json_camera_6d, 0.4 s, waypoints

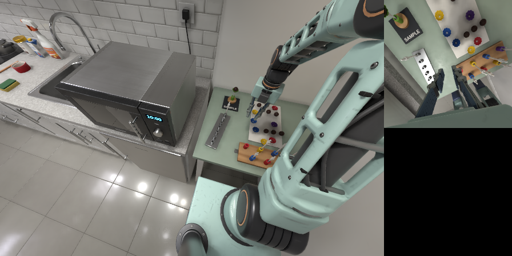R 296 -66 658, 2 54 84, 85 44 -30, 26. Camera 722, 0 -53 -85
{"arm": {"position": [0.296, -0.066, 0.658], "rotation": [0.528, -0.720, 0.450, 0.849, 0.437, -0.296], "gripper": 0.026}}

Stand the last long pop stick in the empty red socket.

{"arm": {"position": [0.212, -0.165, 0.740], "rotation": [0.528, -0.720, 0.450, 0.850, 0.442, -0.288], "gripper": 0.026}}
